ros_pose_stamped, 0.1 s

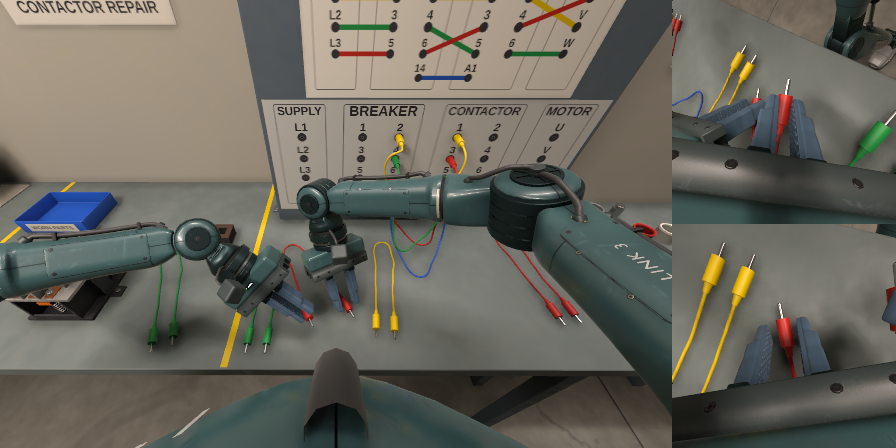R 390 -19 19, -44 -23 -87, -48 88 0, 26. L 348 58 57, -21 -73 -65, -31 68 -67, 12. Base. Head 0 44. Camera 111 0 495, 72 0 -69, 0 -100 0
right_pose: {position: {x: 0.3899, y: -0.0194, z: 0.0194}, orientation: {x: 0.237, y: -0.937, z: 0.062, w: 0.251}}
right_gripper: {position: 0.0261}
left_pose: {position: {x: 0.3478, y: 0.0577, z: 0.0570}, orientation: {x: 0.101, y: -0.902, z: 0.389, w: 0.159}}
left_gripper: {position: 0.0121}
base: {forward: 0.0000, left: 0.0000, turn_left: 0.000}
head: {pan: 0.000, tilt: 0.767}

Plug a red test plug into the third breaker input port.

right_pose: {position: {x: 0.3898, y: -0.0190, z: 0.0134}, orientation: {x: 0.238, y: -0.936, z: 0.062, w: 0.250}}
left_pose: {position: {x: 0.3478, y: 0.0578, z: 0.0571}, orientation: {x: 0.101, y: -0.902, z: 0.389, w: 0.159}}
left_gripper: {position: 0.0005}
base: {forward: 0.0000, left: -0.0002, turn_left: 0.000}
